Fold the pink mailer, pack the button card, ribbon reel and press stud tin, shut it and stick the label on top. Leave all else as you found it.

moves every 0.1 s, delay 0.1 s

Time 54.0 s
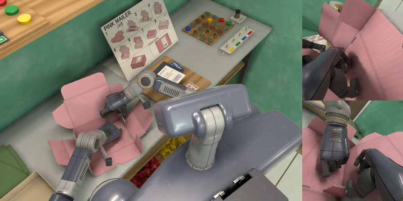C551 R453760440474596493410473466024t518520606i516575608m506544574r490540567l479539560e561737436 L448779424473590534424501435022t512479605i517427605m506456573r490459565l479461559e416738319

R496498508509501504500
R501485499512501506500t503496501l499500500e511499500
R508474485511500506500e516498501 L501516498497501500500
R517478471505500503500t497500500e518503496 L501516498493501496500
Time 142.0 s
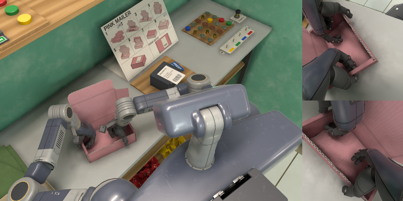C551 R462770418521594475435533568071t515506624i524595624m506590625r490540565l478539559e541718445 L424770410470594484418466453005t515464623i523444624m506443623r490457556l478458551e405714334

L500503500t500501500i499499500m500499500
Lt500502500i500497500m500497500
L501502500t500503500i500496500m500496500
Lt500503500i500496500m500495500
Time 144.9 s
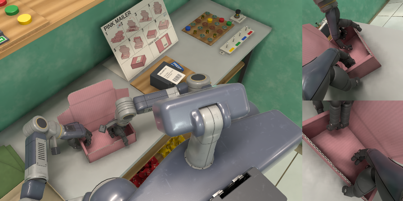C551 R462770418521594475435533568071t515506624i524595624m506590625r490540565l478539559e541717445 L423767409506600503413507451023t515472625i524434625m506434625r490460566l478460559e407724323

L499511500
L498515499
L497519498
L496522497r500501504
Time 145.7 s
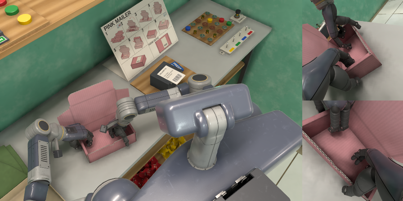C551 R463770418521595475434533568073t515506625i525598624m507590625r490540565l478539559e541718445 L424769410505600508413508452023t515472625i524434625m506434625r490458559l478460559e408726323

Ri497486502r500500501 Lr500503510
Ri497484502 Lr500504511
Ri497483502 Lr500503512
Rt500500499i497481502 L494518496r500503512
Ri497480502 L495511496r500502512
Ri497479502 L497500497495499498500r500501511
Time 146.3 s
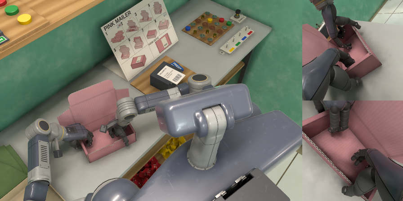C551 R462770418520595475434532568071t515505625i525596624m507588625r490540566l478539560e541718445 L424769410504600508413507452023t515472625i524434625m506434625r490461562l478460559e408726323

Ri497478502 L499490499495499499500r500499510e495489504
Rt500502500i497479501 L501489500
Ri498482501 L502492500r500499499
Rt500503501 Lr500499494
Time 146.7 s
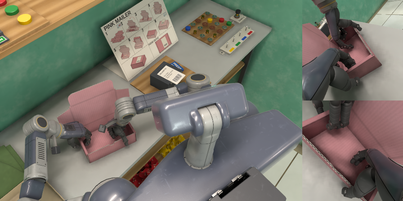C551 R462771419522594475435533568065t515503624i523580626m507587624r490540566l478539560e541718445 L423766409504600503413505451023t515472625i524434625m506434625r490461574l479460559e407723323

Ri500500501m499504504 Lr500499493
Rt499503501i500506501 Lr500500498
Ri501510501m500508505 Lr500500498
R501500500500500500500i501513501m500510505 L501500500
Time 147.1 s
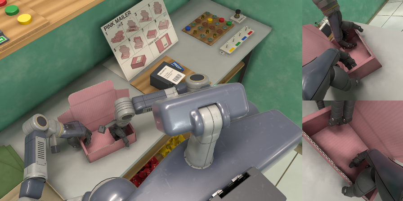C551 R463772418525593473436536567056t515505624i522570626m506582622r490540566l478539560e540718444 L423765409505600503413506451023t515472625i524434625m506434625r490460568l479460559e407723323

Rt500502500i502517500m500513505
Ri502515499m500513503
Rt500499500i501512499m500513502
Ri501510499m500514501
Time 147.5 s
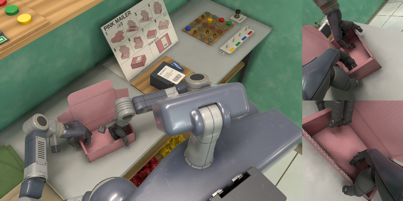C551 R462771418524594474435535568060t515507625i523582626m506584626r490540566l478539560e540717444 L424765409505600503413506451023t515472625i524434625m506434625r490460567l479460559e407723323

Ri501509499
R503510500497500497500i501509499m501514500 L500501501
R506517500495500495500i501509499m501515500
R507519499495500495500m501516500 L501501501
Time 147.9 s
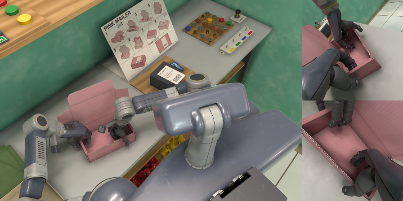C551 R463771418524593474436536568064t514506625i523586625m506584626r490540566l478539560e540717444 L424764409505600503413506451023t515472625i524434625m506434625r490460567l479460559e407723323

Ri501511500m501517500
Rm501518500 L500502502
Ri501512500m501519500
Ri501513500m501520500
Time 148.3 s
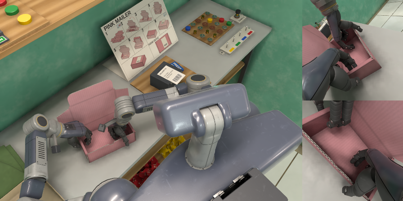C551 R462771418524593472436536567064t514506625i524585624m506584625r490540566l478539560e541718444 L424765409505600503413506451023t515472625i524434625m506434625r490460567l479460559e407723324

R507518497
Ri501514501m501520501
Ri501514501 L499500501
Ri501515500m501520500
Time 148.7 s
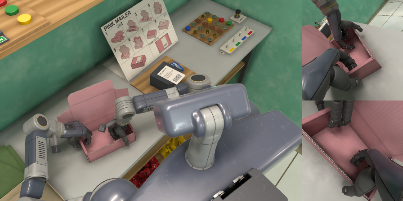C551 R463771418524593473436536568065t514506625i524586625m506586625r490540566l478539560e541718444 L424765409505600503413506451023t515472625i524434625m506434625r490460567l479460559e407723324

Rm501520500
Ri501516499
hold
Ri501517498 L500496502499500501500t500506500i500494500m500494500
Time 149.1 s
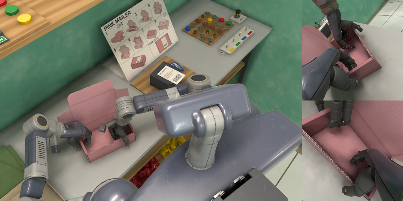C551 R463770418523593473435535568067t514506625i524585626m506590625r490540566l478539560e541718444 L424765409505600503413506451023t515472625i524434625m506434625r490460567l479460559e407723324

Rm501516501 L502482503498500504500t500511500i500490500m500489500
Ri501518497m501515501 L504469503498500505500
Ri501519497m502514502 L504462504e492477507
L502464502499498500500i500498500
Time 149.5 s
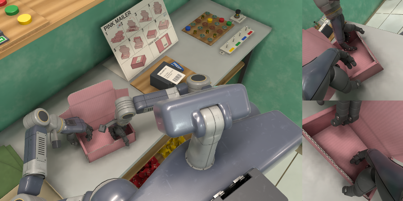C551 R463770418523594474435535568067t514506625i523585626m506591624r490540566l478539560e541718444 L424757410500600501413501451040t515481625i524426625m506425625r490460567l479460559e405718325

Ri501519497m502513502 L496479494501491499500
Ri501520497m501512503 L490493488502485498500
L487499485503482497500
Ri501521496m501511503 L487499485503482497500
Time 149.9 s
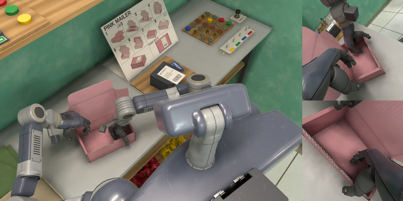C551 R463770418523594474435535568067t514506625i524586626m506591624r490540566l478539560e540718444 L423746407501600502420502440044t515483625i524424625m506423625r490460567l479460559e403715320

L487499486503482497500e505510467
Ri501522496 L487499486503482498500e506507468
R507520498m501510504 L488499486503482498500e508508469
L487499486503482497500
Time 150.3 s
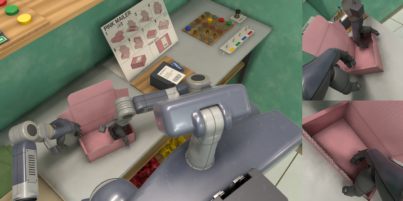C551 R463770418524594474435535568068t514506625i524588625m506590624r490540566l478539560e540718444 L417746400503600508440508421044t515483625i524424625m506423625r490460567l479460559e405720305

Rm501510503 L485499487503483497500
L483499489505484497500
Ri500514498 L477501494508487495500
Ri500512498m501510502 L472502501510492494500
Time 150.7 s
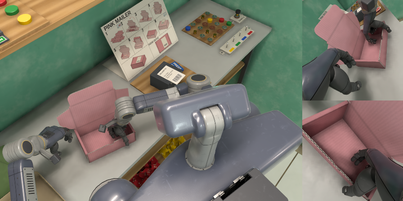C551 R462770418523594474435534568070t514506625i524594624m506589626r490540566l478539560e541718444 L411745394505599516464516408044t515483625i524424625m506423625r490460567l479460559e411725293

Ri500510499 L471504512511501495500
Ri500509499m501509502 L472505522512508495500e497507521
Ri500507500 L474506529512512495500e491501532
Ri500506500 L476507534512513495500e489498541
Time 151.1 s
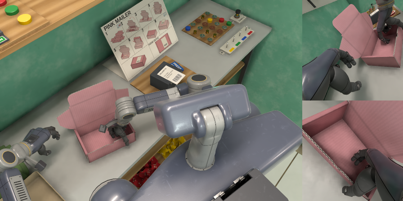C551 R462770418522594475435534568071t514506625i524594624m506589626r490540566l478539560e541718444 L399746398513594532467535412044t515483625i524424625m506423625r490460567l479460559e413731296

Ri500506500m501509501 L480507540511512495500e489493549
Ri500505500 L483507541509510496500e491488552
Ri500504500 L491505526505506498500
Ri500503500m501510500 L497503509
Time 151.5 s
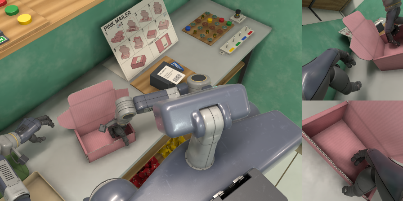C551 R462770418522594474435534568070t514506625i524593625m506588627r490540566l478539560e541718444 L390748415528586544455552427044t515483625i524424625m506423625r490460567l479460559e409727317

Ri500503500
Ri500502500 L499500500
Ri500501501 L502501502500499500500
Ri500500501m501510500 L514502507499496501500
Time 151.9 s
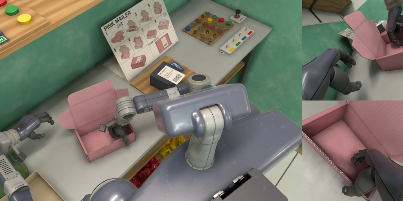C551 R462770418522594474435534568069t514506625i524593625m506588626r490540566l478539560e541718444 L390748417529585545454553429044t515483625i524424625m506423625r490460566l479460559e408727320

Ri500499501 L526503509498492501500
Ri500499501 L527502495497491501500
Rt501500500i500498501m500511500 L523502479496492502500e511514463
L522502476495492502500e511511463
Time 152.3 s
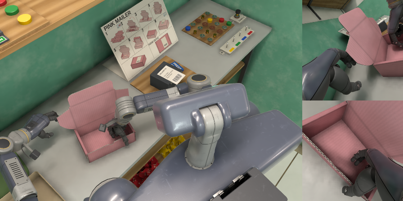C551 R462770419521594474435534568069t514506625i524592625m507588626r490540566l478539560e541718444 L398749418523586545461550423044t515483625i524424625m506423625r490460567l479460559e412733313

Ri500497501m500511499 L525502481494490502500e512509468
Ri500496501 L529502489493489503500e509504474
Rt500500499 L531501495492488503500
Ri500496501m500508500 L531501501494488502500
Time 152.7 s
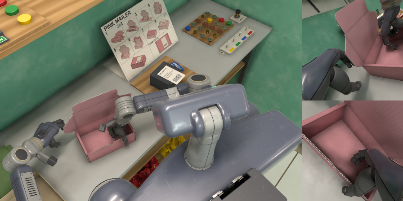C551 R462770419522594474435534568070t515505625i524591625m506590625r490540566l478539560e541718445 L408750408513591540472542414044t515483625i523425625m506423625r490460567l479460559e417736298

Ri500495502 L530502506498489501500i501498501
Rm500507501 L528502513500491500500i501497501
Ri500494502 L525501518500492500500
Rt500500501m500506502 L520500522500492500500i502497500
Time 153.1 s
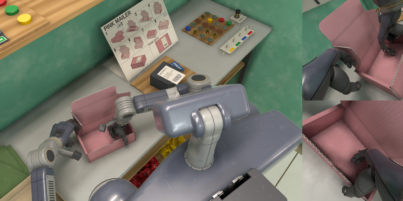C551 R462770419521594474435533568070t515505624i524590625m506591625r490540566l478539560e541718445 L419750410505593538487538408044t515483625i523425626m506423625r490460566l479460559e419738295

Ri500494501m500505501 L514501524500494500500
L506501526499497501500i500501500e492496523
Ri499493501m500505501 L499501524498499501500m501497501e489491522
Rt500502500m500504501 L500499509496497500500m501496501e492493513
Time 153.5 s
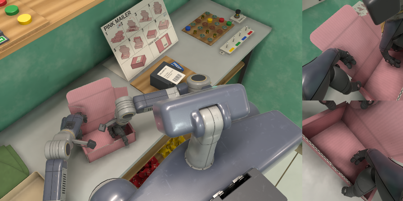C551 R462770419522594474435533568071t515504624i524590625m507590625r490540566l478539560e541718444 L425750420502593538496538408044t515483625i525422626m506426625r490460566l479460559e417739304

L505497492493494500500
Ri499493501 L508495485491493500500m500496501
Rt500503500m500504501 L509495483490493500500m500497500
Ri499492501m500503502 L510494481490493500500m499497500
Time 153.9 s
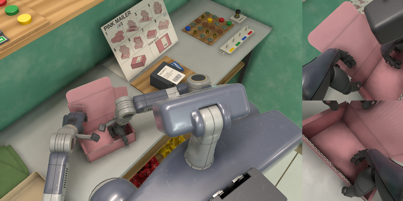C551 R462770419521594474435533568070t515504624i524590625m506590625r490540566l478539560e541718444 L426749418500596530503530405044t515483625i524424626m507424626r490460566l479460559e415736307

L512493478490492500500
Rt499503500m500503502 L513493476490491499500
Ri499492501m500503502 L513493477491491499500
L508496486494495500500m500501500
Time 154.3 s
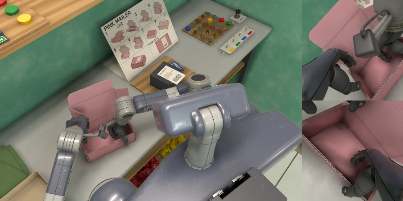C551 R461770419522594474435533568069t515505624i524589625m506589625r490540566l478539560e541718444 L431746408498599516515516402046t515483625i524424626m506421626r490460566l479460559e413733308

Rm500502502
Ri499491501 Lm500502500
hold
hold
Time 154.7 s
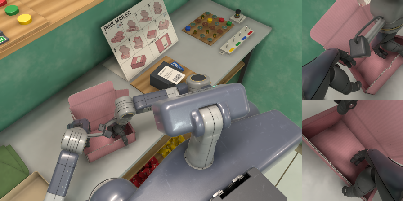C551 R461770419522594475435533568069t515505624i524589625m506589625r490540566l478539560e541718444 L433745404497599511520511403045t515483625i524424626m506422626r490460566l479460559e412732309

hold
Rm500502502 L502500500
Rt500504501 Le498497500
hold
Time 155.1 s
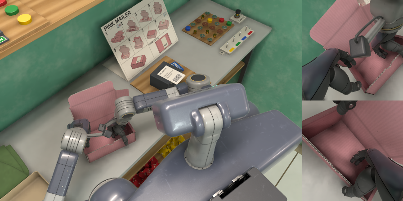C551 R461770419522594475435533568069t515505624i524589626m506589625r490540566l478539560e541718444 L433745404497599511520511403045t515483625i524424626m506423626r490460566l479460559e412732309

Rm500501502 L501500501
hold
hold
R509508494t500503500i498493500m499503501 Lt500508500i500492500m500492500
R508494494 Lt500511500i500488500m500489500
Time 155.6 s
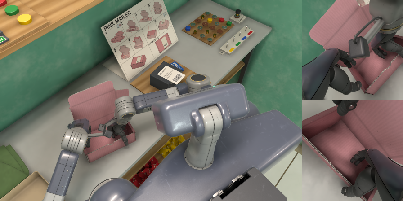C551 R461770419522594475435533568070t515504625i524589626m507589625r490540566l478539560e541718444 L433745404497599511520511403045t515483625i524424626m506423626r490460566l479460559e411731309

R510474497495499495500t499501500i500503500m499504502e497485504 Lt500510500
R515456500498498499500t500498500i501507500m500502500e507478509
R523459505503495505500t500497500i501507500m501499499e524484510
R529471511506491509500t500497500m501498499e540493509 L502500499499499499500
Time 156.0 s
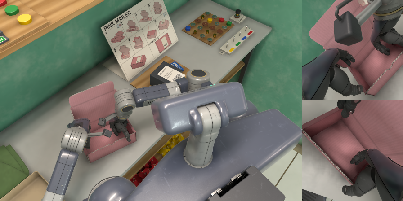C551 R466760418527592472436539566067t515507625i523586626m506592627r490540566l478539560e542712447 L433745405498599510520511403066t515494625i524412626m506413626r490460566l479460559e411731309

R530482515507489511500e548499505 L505505500493499498500
R529490516507489512500e553504500 L509509502487499497500
R528493516507489512500 L510510502485498497500
R529493515508489512500 L510510501485498497500
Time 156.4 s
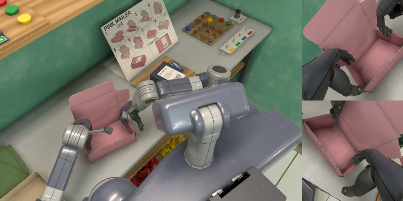C551 R478751425514598485421521558071t515504625i523589626m507591626r490540566l478539560e562711449 L435747404500600500521500402067t515494625i524412626m506412626r490460566l479460559e409728314

R528494514508489512500 L510510501485498496500
R527494514508489512500 L510512501485498496500
R524495517507489513500e557511468 L510515501485498497500
R520497520506488513500 L509520501485498497500
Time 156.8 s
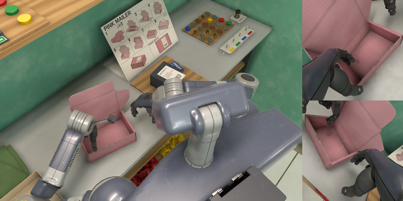C551 R489748432497600498411498545071t515504625i523589626m507591626r490540566l478539560e588717441 L439752404507597477524476406067t515494625i524412626m506412626r490460566l479460559e408724327

R514499523506488512500 L505530503489498498500
R509501526505488513500 L502538504494499499500e507511504
R502504529504488513500 L499534503e505510499
R497505532504488513500 L498525502
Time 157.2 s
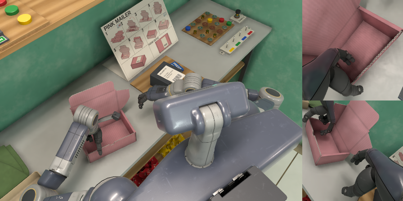C551 R495747443477597504406477527071t515504625i523589626m507591626r490540566l478539560e607721427 L442764405511591461525460412067t515494625i524412626m506412626r490460566l479460559e410726333

R491506535503487513500 L497519499
R485507537503487513500 L498516495500500500500
R477509538502488513500 L499516493i500496500
R472509537501489512500 L499515492i500495500m501497500
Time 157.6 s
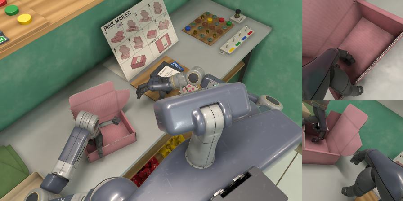C551 R491749459458591502410458508071t515504625i523589626m507591626r490540566l478539560e604729424 L441771407510593464525462411065t515496624i524416625m506414625r490460566l479460559e411729331

R480506523501493507500e474508513 Li500494500m501496500
R493502507e493499506 Lt500498500i500493500
R500499500e500499501 Li499491500m501494501
Lt500497500i499490501
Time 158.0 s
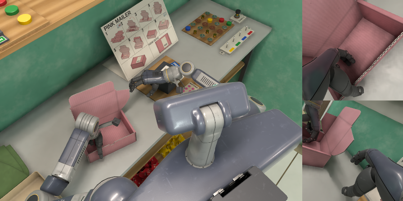C551 R483752469447585497415447498071t515504625i523589626m507591626r490540566l478539560e592734429 L441771407510593465525464410065t515496624i524417625m506415625r490460566l479460559e411730330

Li499490501m501494501
R498500500 Lt499498500i499490501m501494501
R492500494500502499500t500507500i500494500m500492500 Li499489500m501493501
R481500483500506498500t500510500i500490500m500488500 Li499488500
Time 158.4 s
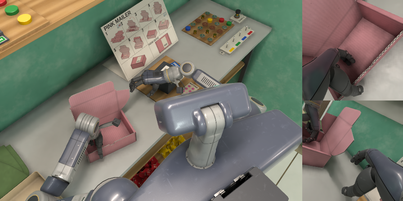C551 R483752469447585497415447498071t515504625i523589626m507591626r490540566l478539560e592734429 L441771406510593466525464410065t515494624i524416625m506414625r490460566l479460559e411730330

R482500474500508497500t500510500i500490500m500488500 Li499487500
R497500468500508496500t500508500i500496500m500494500e518490496 Lm500493501
R507500467500508495500t500502500i500496500m500497500 Li499486499m500492501
R505500467499509494500t500502500 Li499485499
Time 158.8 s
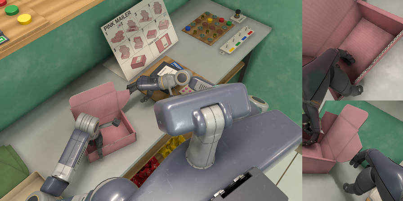C551 R479752459451587503413451507049t515514625i523579626m507578626r490540566l478539560e596732428 L441771406510594466525465410064t515494624i524415626m506413625r490460566l479460559e411730330

R496500467499510492500t500502499i501498499m500497499e502493503 Li499485499
R487499469499512491500t500508499i501496499m500495499r500500498l501500498 Lt500501500i500484499m501492501
R482499473499513492500t500501500i501501500m500500499r500500501l501500500
R479500478499512496500m500502500r500500501 Li500484498
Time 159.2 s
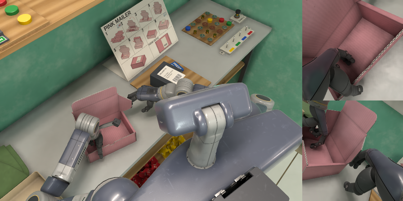C551 R479752445461592509411460522041t515518624i523574625m507575625r490540565l478539559e598730428 L442771406510593466525465410065t515494624i523415626m506412625r490460566l479460559e411730329

R475501483500511499500i501505500l500500501 Li500483498
R471501487500510499500i501504500
R470501492500509499500
R472502498500508499500i501503501 Li499483498
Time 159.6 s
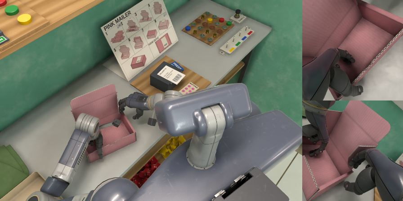C551 R469751438466593514415463537043t515518625i523576625m506576625r490540566l479539560e582741428 L442771406510594466525465410066t515494624i524414625m506412625r490460566l479460559e411730329

R475502506500506499500i501500500e471499509 Li499482498m501493502
R477502514i500499500
R486501511499502497500m500503501 Li500482498
R499498498497504494500i499499500m500504501 Li500481498
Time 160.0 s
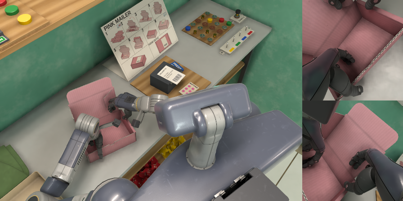C551 R459751439467593517418463545043t515517625i524577625m506574625r490540566l479539560e570742431 L442771406510594466525465410067t515494624i524414625m506411625r490460566l479460559e411730330

R506497488496506493500
R509496486496507492500m500504501
R510495484495507492500 Li499480497
R511494480494508492500e480492508
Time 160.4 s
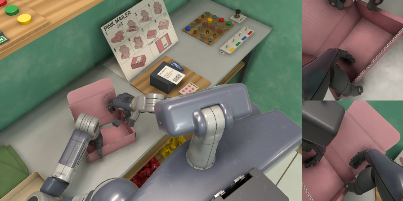C551 R461750436477596514420473553044t515517625i524577625m506576625r490540566l479539560e563740434 L442770406510594466525465410067t515494624i524413626m506411625r490460566l479460559e411729329

R513493477494509491500e477491507 L499509497i499480496
R513493477494509491500e476492505 L499498498
R519492481495507493500e487495503 L498482497
R532491487497503496500m500499499e506500500 L496463493m500498500
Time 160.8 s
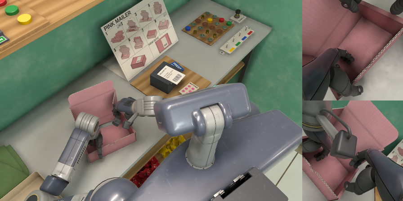C551 R467747426490599508425487565045t515517625i524576625m506578626r490540566l479539560e554737436 L441770406510593464525462411074t515494624i523404625m507408626r490460566l479460559e411729331

R533491492498501498500m500498499 L492455485502501500500i501511502m499504499
R519495496 L484460479509502502500i501516503m499506499
L475469476513503503500i501515503e492496457
R500501498500499499500 L470478475515503503500i500508501m500503499
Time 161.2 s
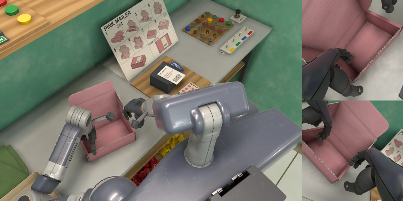C551 R478744423493600505427492568044t515517625i524576625m506577625r490540566l479539560e557737436 L437753400509594468524467409073t515495624i524404624m506409626r490460566l479460559e407723326

R499501499 L469484476516503503500
L471485477516504504500
L471485477516504504500
L471486477516503504500
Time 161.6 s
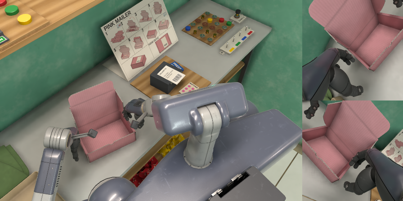C551 R478744423494600505426493567044t515517625i524576625m506577625r490540566l479539560e557737436 L423745391502600491520491402068t515495624i524412625m506412625r490460566l479460559e410728303

L478489482512502503500
L490495491
L498499499501501500500
L501500501500500500500
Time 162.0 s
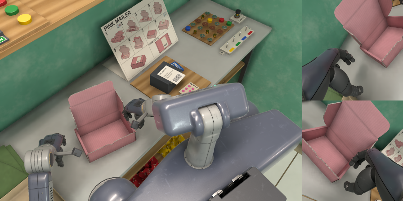C551 R478744423494600505426493567044t515517625i524576625m506577625r490540566l479539560e557737436 L413740384498600509517509402068t515495624i524412625m506412625r490460566l479460559e418734289

hold
hold
hold
hold
